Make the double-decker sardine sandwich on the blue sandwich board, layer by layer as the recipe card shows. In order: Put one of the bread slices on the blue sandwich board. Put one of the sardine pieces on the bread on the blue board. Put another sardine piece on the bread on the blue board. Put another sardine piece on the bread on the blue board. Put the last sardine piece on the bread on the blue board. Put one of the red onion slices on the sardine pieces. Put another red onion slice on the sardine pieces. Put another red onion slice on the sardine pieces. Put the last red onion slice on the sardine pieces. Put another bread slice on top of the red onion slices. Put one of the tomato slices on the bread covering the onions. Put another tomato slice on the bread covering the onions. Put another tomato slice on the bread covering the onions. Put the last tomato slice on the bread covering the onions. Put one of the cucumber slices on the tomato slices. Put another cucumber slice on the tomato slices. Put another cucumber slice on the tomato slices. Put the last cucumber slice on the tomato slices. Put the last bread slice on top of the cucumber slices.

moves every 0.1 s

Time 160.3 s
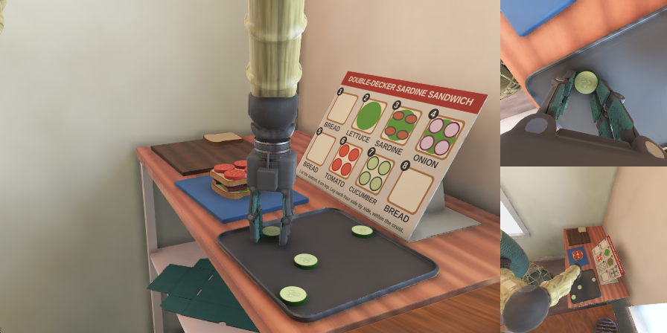C518 R510591436500600500597500478039e498439362

R497474509e491490491
R495470519e492489497
R493472532e494489513
R491476544e497489528
R489482551e500493538
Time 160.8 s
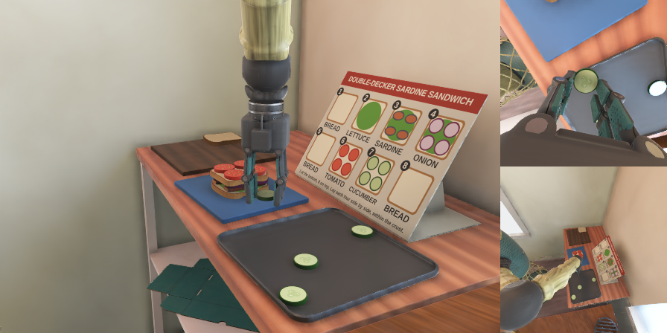C518 R507576449500600500598499478039e494433366

R489487552e501495542
R489492552e501498544
R489495553e500501545
R489497554e500503545
R489499553e499505545
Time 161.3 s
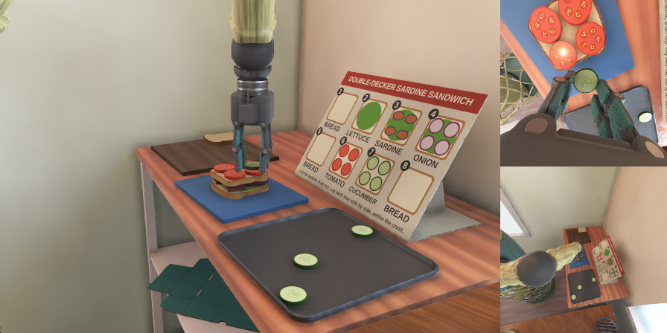C518 R501572479500600499597499478039e494432392

R489501550e498506543
R490503546e498508539
R493503537
R495503526
R497502514
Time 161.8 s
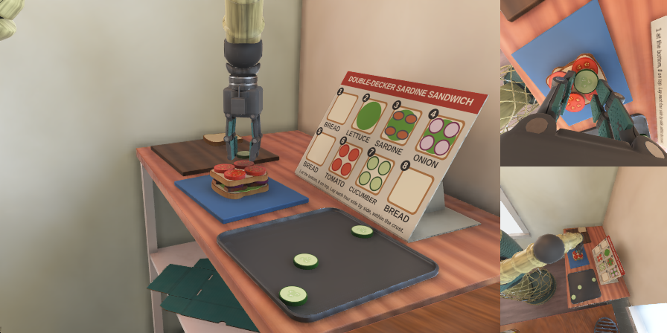C518 R497573501500600499597499478039e492435412

R499502506
R500501502
R500500501501500500500
hold
hold
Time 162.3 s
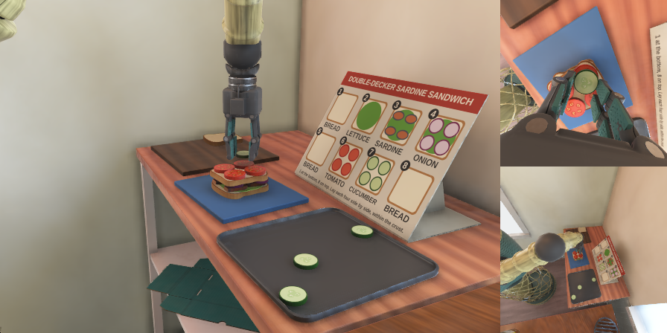C518 R496574503500600500597500478039e493436413

R499505500
R499510500
R500510500
R500507500
R500504499
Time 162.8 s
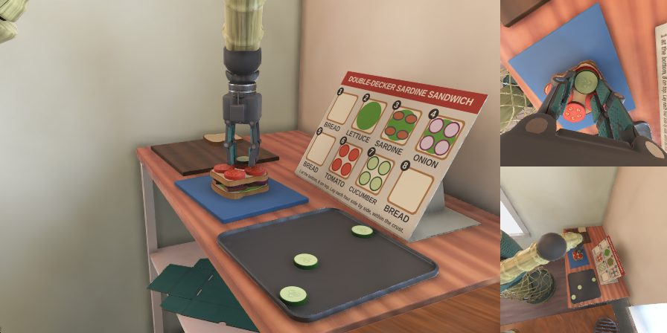C518 R496578503500600500598500478039e493437415

R500502500500500500508
R500501500
hold
R499500500
R499499500
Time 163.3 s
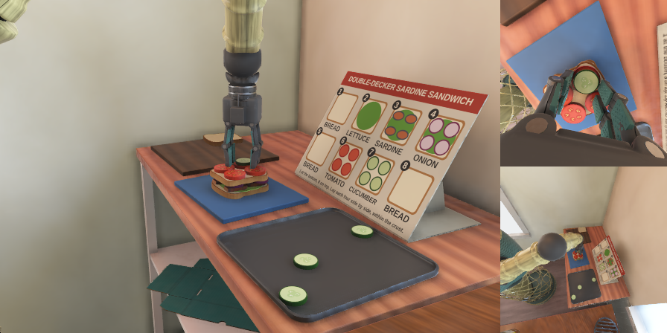C518 R496578503500600500597500478047e493438415

R499494500
R500488498
R502485490500502500500e500493484
R504485479500504500500e500491476
R508490465500506500500e500489468
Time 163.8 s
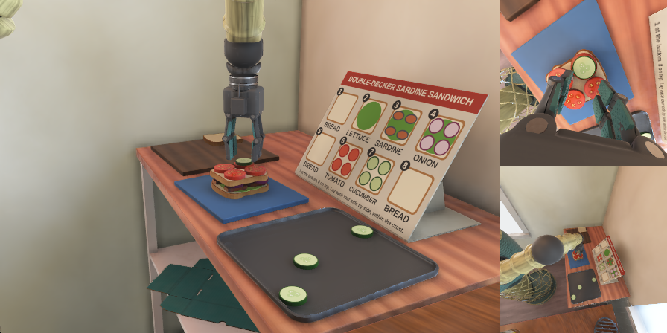C518 R498572496500600500596500474047e493434409

R511494454500507500500e500489461
R511498449499507500500e500491458
R511499449499507500500
R511500449499507500500
R511501449499507500500e497494458
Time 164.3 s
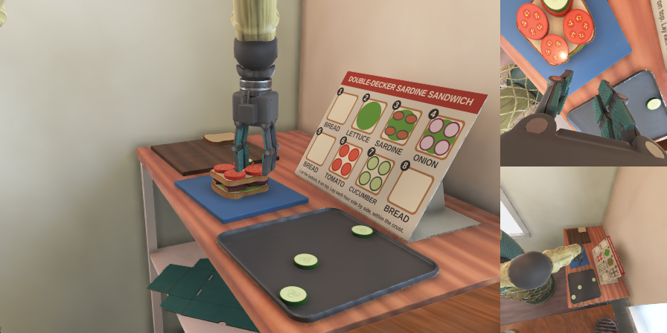C518 R504571468500600500592500461047e492429386

R511502449499507500500e497497457
R511503449500507500500e496498458
R511504449499507500500e494498459
R511505449499507500500e493499461
R512506449499507500500e492500461
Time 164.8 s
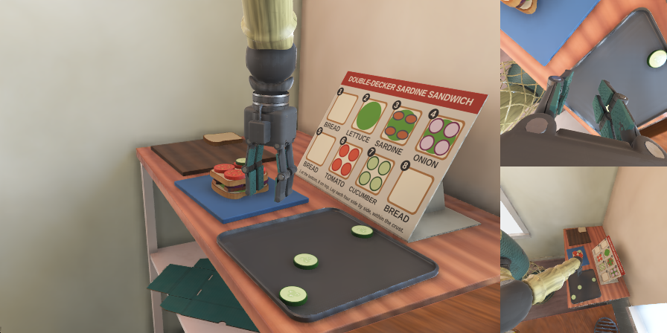C518 R510574440500600501586501449047e489429362

R512506449499508499500e492501463
R511508449499508499500e491502464
R511510450499507500500e491503466
R512511450499507500500e491504469
R512513451499507500500e491504472
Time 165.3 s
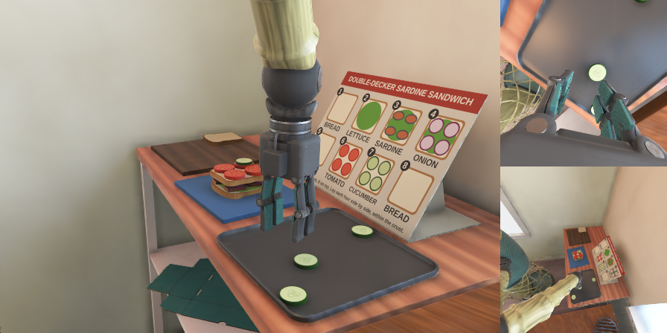C518 R516579412500600501578501437047e485431340

R511515454499507499500e493505477
R509516459498507499500e495498493
R507515468498507500500e497491511
R506512478499507500500e499492513
R503507488499506499500e501497507
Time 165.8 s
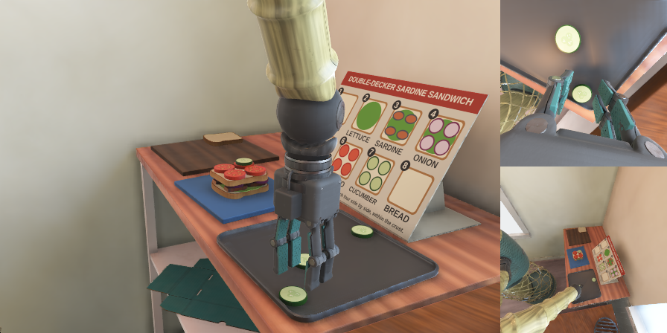C518 R520587395500600500569500427047e482431336

R501503494499504499500e501498504
Re501499503
hold
R500499501500500500500
hold
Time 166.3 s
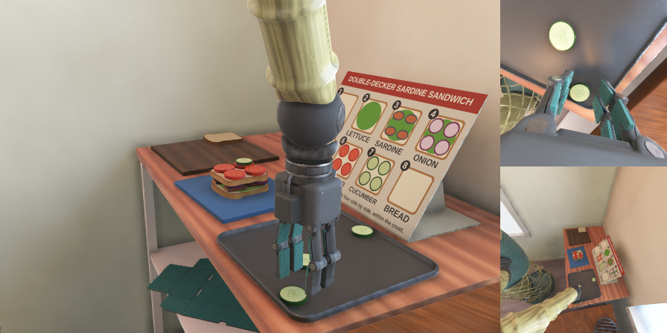C518 R520587394500600500567500426047e483431337

hold
hold
R498507500
R496513500
R497514500
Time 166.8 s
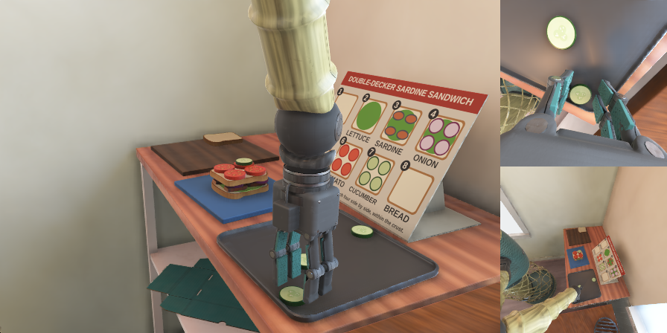C518 R520590393500600500567500426047e485431339

R499511500
R499506500
R499502500
R499502500500500500490
R499502500500500500490
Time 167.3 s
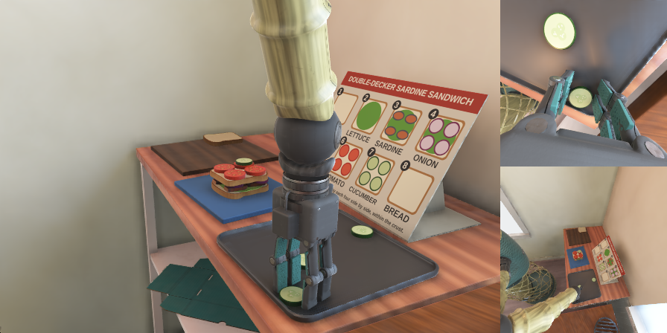C518 R519593393500600500567500426039e486432341

R499502500500500500494
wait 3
R499501500
R499499500
R499493500
R500485500500501500500
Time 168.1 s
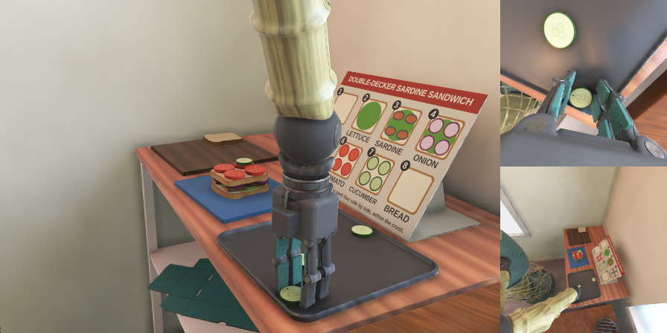C518 R519592393500600500567500426039e485432340

R498478505e487490493
R495474515500502500500e487487498
R492474527e490486509
R489477539500502500500e496486521
R486482546500502500500e501488530
